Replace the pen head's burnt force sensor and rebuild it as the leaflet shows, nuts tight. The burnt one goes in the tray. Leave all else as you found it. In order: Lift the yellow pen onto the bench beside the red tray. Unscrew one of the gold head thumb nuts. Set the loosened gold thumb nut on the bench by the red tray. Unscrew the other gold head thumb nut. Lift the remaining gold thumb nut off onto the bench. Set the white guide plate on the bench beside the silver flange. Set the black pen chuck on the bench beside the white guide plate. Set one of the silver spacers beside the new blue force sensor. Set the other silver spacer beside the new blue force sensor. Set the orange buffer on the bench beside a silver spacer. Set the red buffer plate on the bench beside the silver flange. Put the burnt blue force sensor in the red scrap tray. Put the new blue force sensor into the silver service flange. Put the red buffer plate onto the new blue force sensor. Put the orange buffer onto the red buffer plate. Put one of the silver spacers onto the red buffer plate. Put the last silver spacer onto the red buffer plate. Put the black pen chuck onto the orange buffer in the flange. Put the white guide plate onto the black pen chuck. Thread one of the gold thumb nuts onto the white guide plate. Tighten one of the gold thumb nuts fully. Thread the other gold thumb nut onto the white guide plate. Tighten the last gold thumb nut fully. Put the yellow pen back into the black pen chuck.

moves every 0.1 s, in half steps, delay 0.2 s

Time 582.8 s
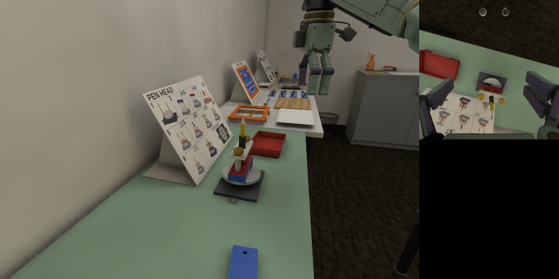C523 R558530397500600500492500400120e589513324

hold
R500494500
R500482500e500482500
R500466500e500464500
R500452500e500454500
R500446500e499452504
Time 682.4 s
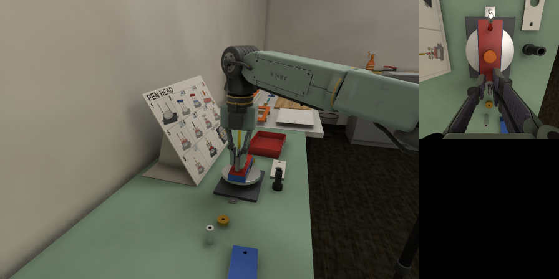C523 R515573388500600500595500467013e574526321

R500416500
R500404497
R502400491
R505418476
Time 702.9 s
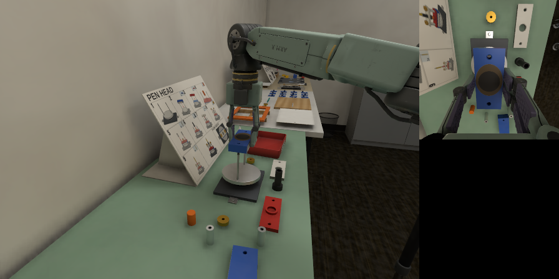C523 R519556398500600500595500468047e573512329

R529436554
R539478571
R545516583
R546546586
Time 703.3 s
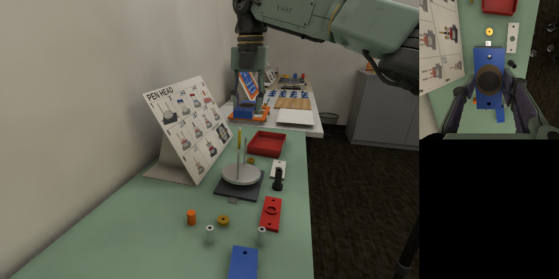C523 R524539407500600500595500467047e572505338

R542558581
R542566578e465538534
R541566575e464544538
R541566575503502500500
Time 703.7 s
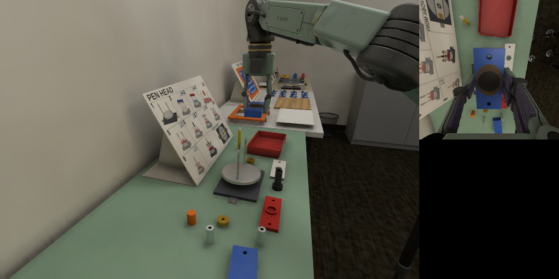C523 R532548424500600499595500467047e569506344

R541564575
R542566578
R542566578
R540564574
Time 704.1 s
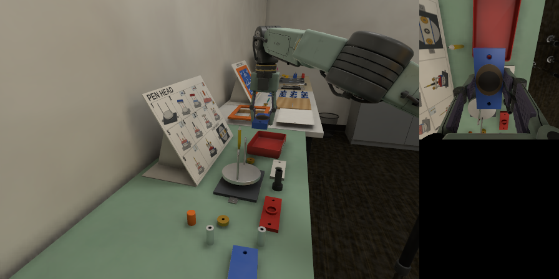C523 R541563440500600500594500467047e562514353

R540560570
R529546554
R519528534
R508514516
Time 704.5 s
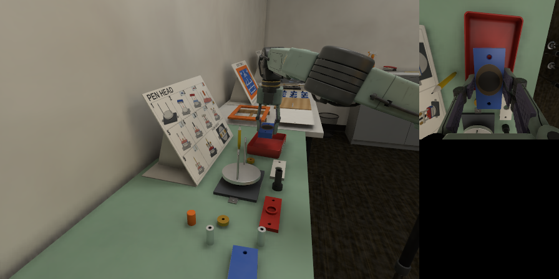C523 R551578458500600500594500467047e557519369

hold
R500498500
hold
hold
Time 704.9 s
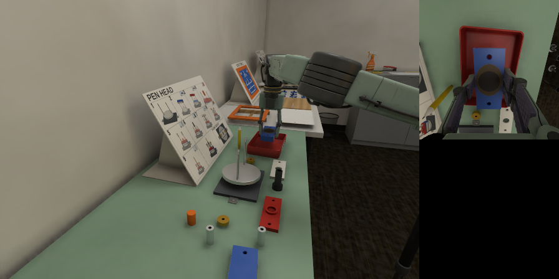C523 R552581461500600500594500467047e557520371

hold
R500514500
R499530502
R499546502
R499550502
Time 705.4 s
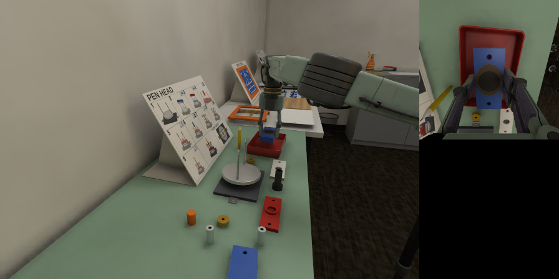C523 R552584461500600500594500467047e556522371

R502538501
R500520500
R500508500
R500502500
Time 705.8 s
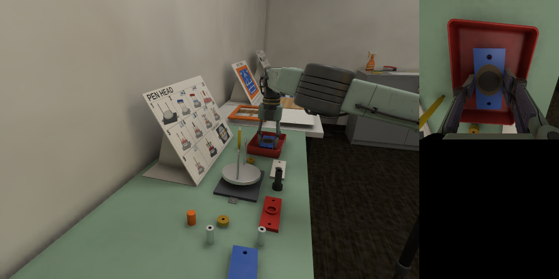C523 R552593462500600500594500467047e555526371

hold
hold
R500500500500500500510
hold
hold
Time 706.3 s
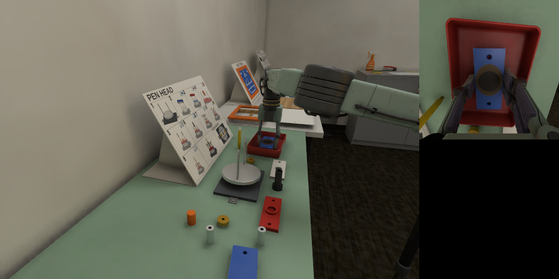C523 R552593462500600500594500467048e555526372

hold
hold
hold
R500492500
R500476500
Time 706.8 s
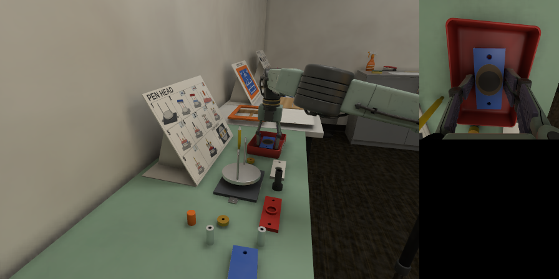C523 R552593462500600500594500467058e555526372

R498450499
R498420493
R495402484500498500506
R492396474
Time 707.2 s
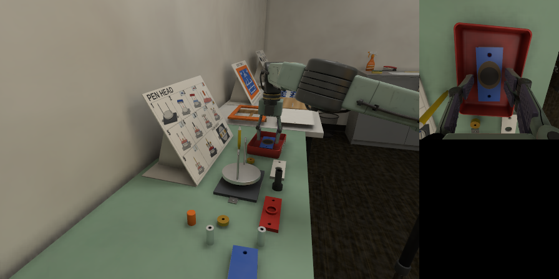C523 R552583461500600500594500467058e557521371

R488404459
R482414440
R477432423498498499500
R474452411
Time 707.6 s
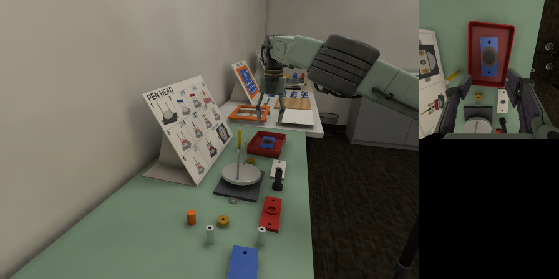C523 R550564454500600500595501467064e560514366

R470472403500498500500
R468488399
R467498393498496499500
R469506395
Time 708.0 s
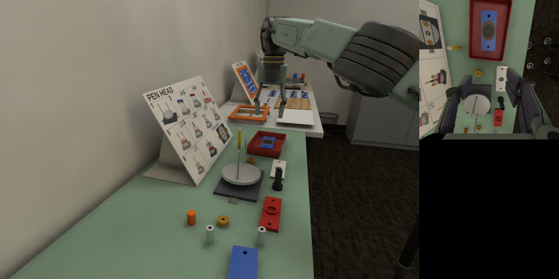C523 R543554432499600501595501469064e566511345

R469510397497498500500
R467512396
R469512397498498499500
R471512399498496499500
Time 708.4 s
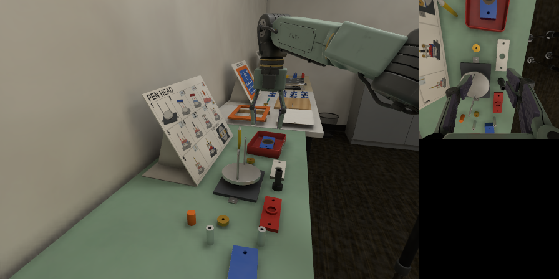C523 R537556412499600500596501470064e571514332

R469510395
R469510397500498500500
R469510397500496500500
R471510399e544500458
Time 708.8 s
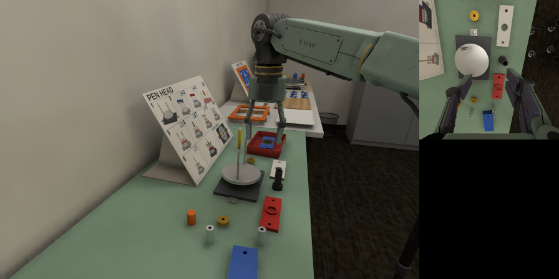C523 R530558386500600500596500472064e581520315

R470510396e547486463
R470510393497498500500e542494467
R469512395e530508473
R468512399500498500500
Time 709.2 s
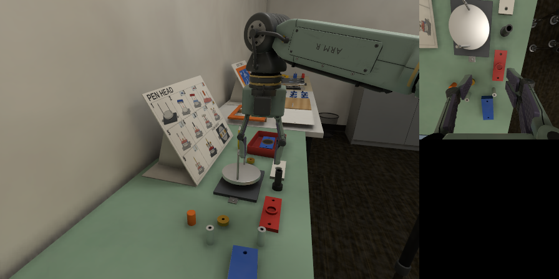C523 R523561363500600500597500474064e590520306

R467512396500496500500
R469510397499496502500
R469518400
R472532404499498502500
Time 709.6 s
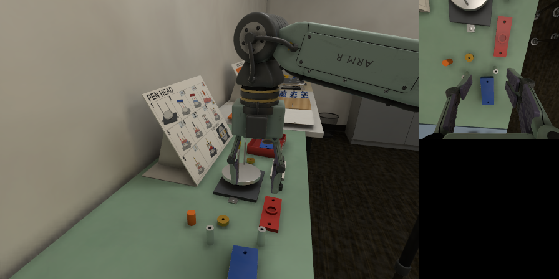C523 R516563341500600501597500476064e595523302

R475552419
R481574441497498500500
R489578464
R495558486
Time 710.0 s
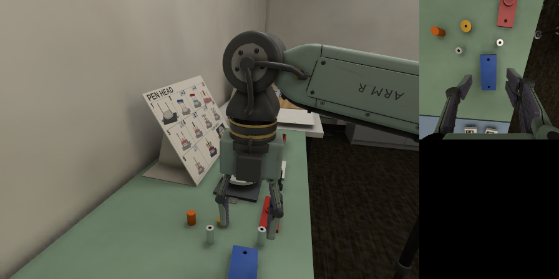C523 R512572324500600501597500477064e597527299

R498534496
R499514502
hold
hold
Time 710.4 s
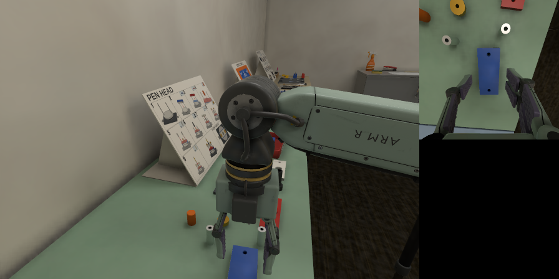C523 R511583321500600500597500478064e597534298

hold
R500510497
R498524496501498498500
R500540497
R498548499
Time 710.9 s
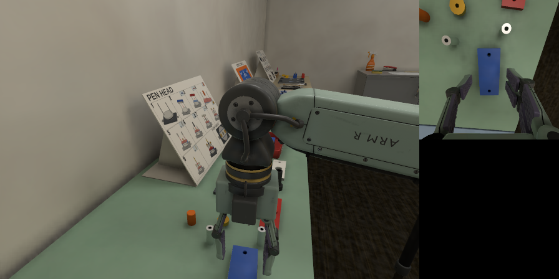C523 R511584321500600499598500478064e597535298

R500542500
R500526500
R500512500
hold
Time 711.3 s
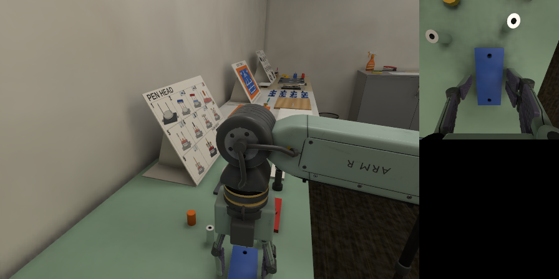C523 R510593321501600500598499478064e597539297

hold
R500500500502500501460
R500500500502500501460
R501500498500500500460
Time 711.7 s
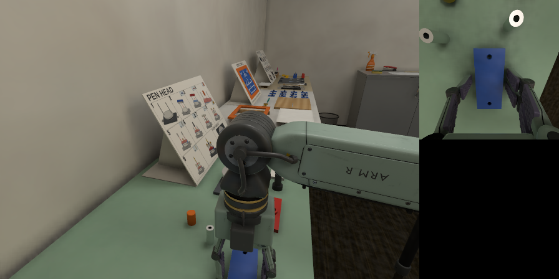C523 R510594321501600500598499478064e597539297

R500500500500500500460
R500500500500500500460
R500500500500500500490
R500500500500500500490
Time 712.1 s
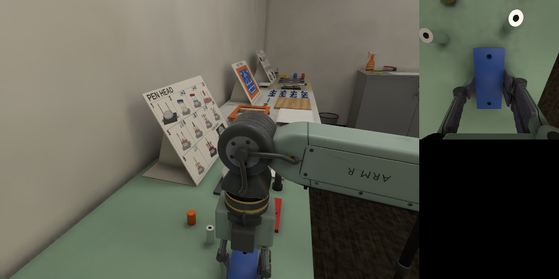C523 R510594320500600500598500478048e597539297

R500500500500500500490
hold
hold
R500482500
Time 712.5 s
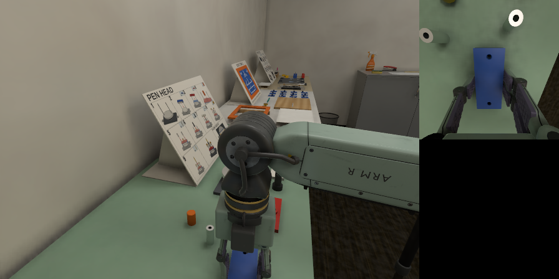C523 R510594320500600500598500478047e597539297

R500462503
R501430508
R502404517
R503398532
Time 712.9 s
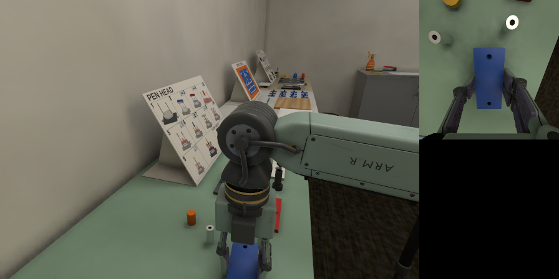C523 R511589321500600501598500478047e597537297

R504402548500502500500
R507414568500504500500
R509430582500504500500
R510446594500504500500
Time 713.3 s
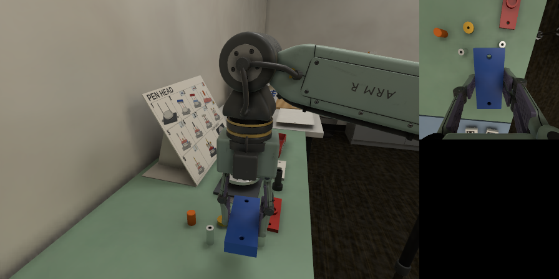C523 R512565331500600500597500477047e595524301

R511462600498504499500
R512476608500506500500
R512486608
R511490613503504500500
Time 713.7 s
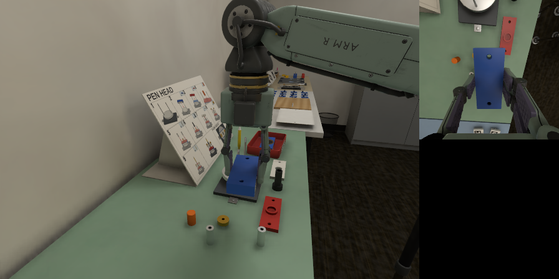C523 R514557353500600499597500474047e589518308

R511494610501506498500
R512494608500506500500
R512494608500506500500
R511500603
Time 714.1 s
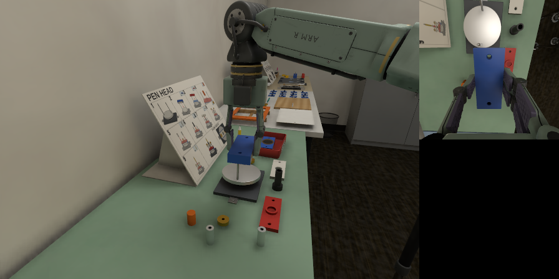C523 R516555377500600500595500470047e580516317

R510508597502504501500
R508516563
R503520532
R500516510
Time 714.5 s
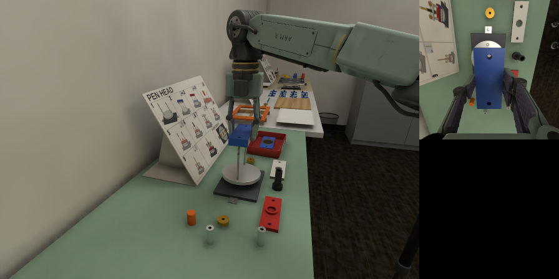C523 R518556396500600500595500467047e574515326

hold
hold
hold
hold
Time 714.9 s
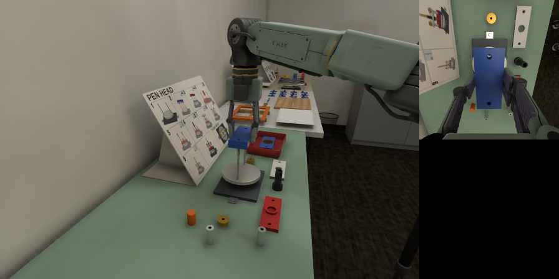C523 R518559398500600500595500468047e572516327

R502506501501502498500
R502514501
R500520500
R500524500
R500536500
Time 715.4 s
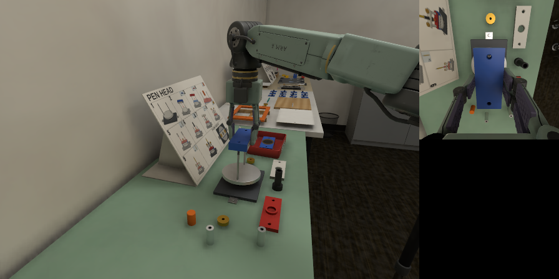C523 R519562398500600501594500467047e572517327

R500548500
R500556500
R500556500
R500552500
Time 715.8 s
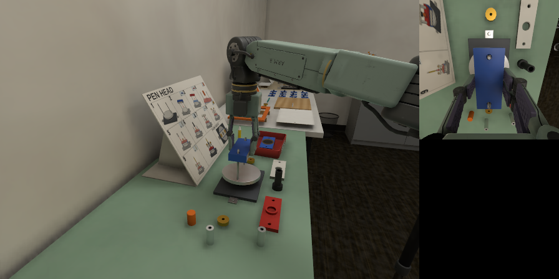C523 R519572398500600500594500467047e571522325

R500550500
R500538500
R501522498
R501508498
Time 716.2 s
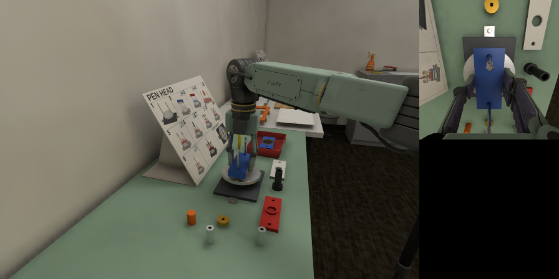C523 R519582398500600501594500467047e571526324

R500502500
hold
hold
R500500500500500500514
hold
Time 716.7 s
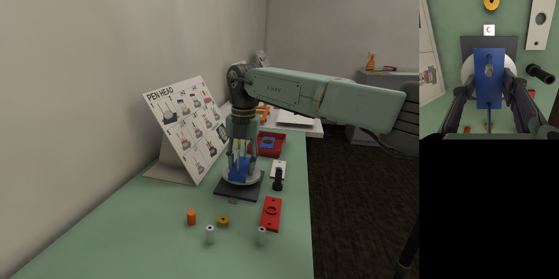C523 R519584398500600501594500467047e571528324

hold
hold
hold
hold
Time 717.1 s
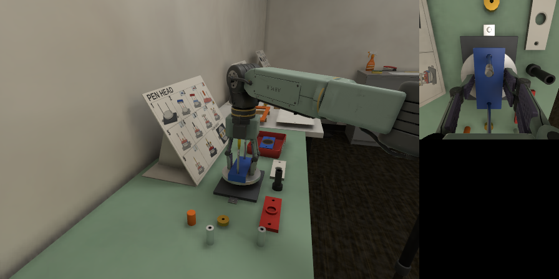C523 R519584398500600501594500467062e571528324

R500492500
R500478500
R501454498500500500494
R502430497
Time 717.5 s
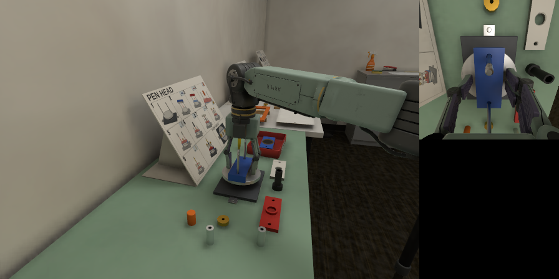C523 R519582398500600501594500467062e571527324

R504410491
R506402485
R511414471
R518432456
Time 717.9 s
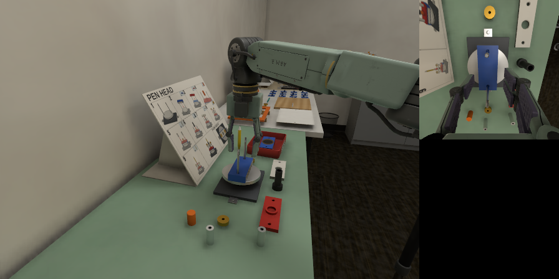C523 R520564396500600501594500467056e573518325

R524464441
R531500428
R533534422
R532554419498498499500
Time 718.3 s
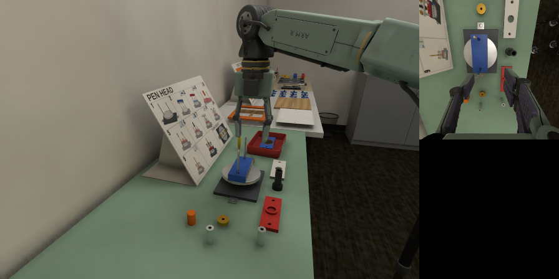C523 R525555384500600501594500467056e581515317

R529566427
R526576437
R519584452
R513590465
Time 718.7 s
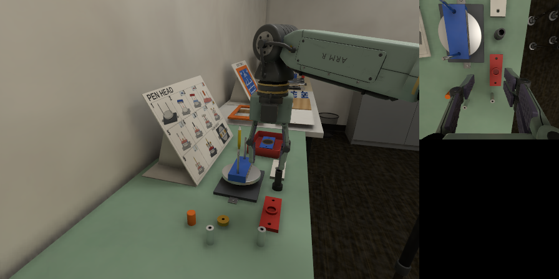C523 R531569369500600500595500468056e592523304

R509578482
R505554494
R501530498
hold
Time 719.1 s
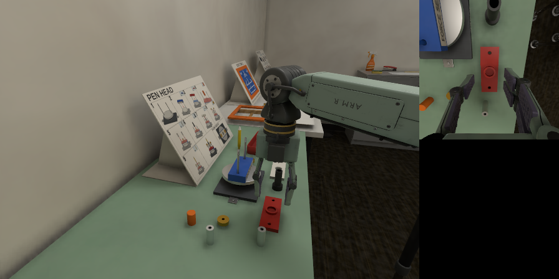C523 R533585364500600500595500467056e596532299

hold
hold
hold
R500508500
R501518498
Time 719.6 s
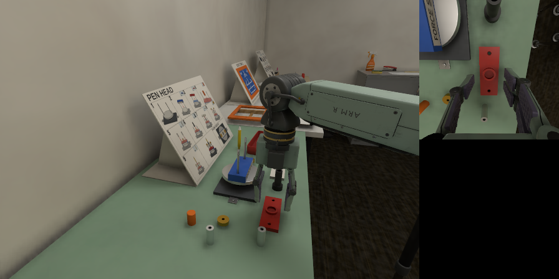C523 R533586364500600500595500468056e596532299

R501528498
R500534500
R499528502
R499518502
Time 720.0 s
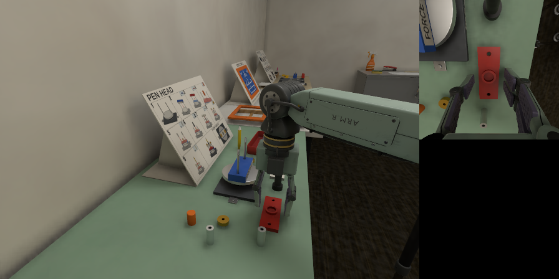C523 R533592364501600500595499468056e596535298

R500510500
hold
hold
R501498498500500500460
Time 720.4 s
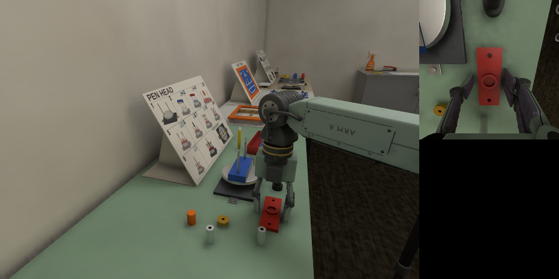C523 R533595364500600500595500468056e595536298

R501500498500500500460
R500500500500500500460
R500500500500500500460
R500500500500500500460
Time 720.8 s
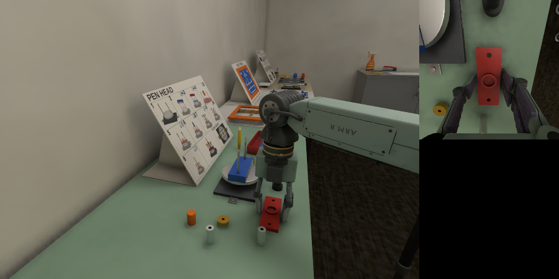C523 R533595364500600500595500468042e595536298

R500500500500500500490
R500500500500500500490
R500500500500500500490
hold
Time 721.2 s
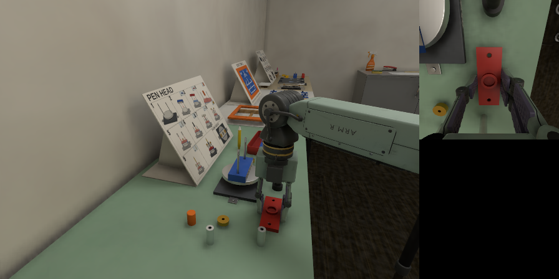C523 R533595364500600500595500468041e595536298

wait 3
R500482500
R499460502
R498432503
R496408509
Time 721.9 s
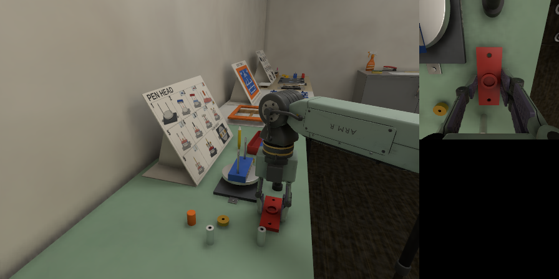C523 R533592364500600500595500468041e596534299

R492396517
R489394529
R480402547
R472418564
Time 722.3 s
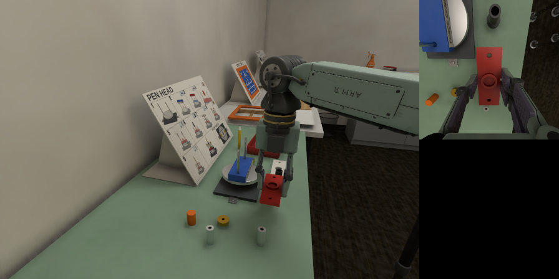C523 R532572366500600500595500468041e593524303

R466444582
R461470593
R458490596
R462502591
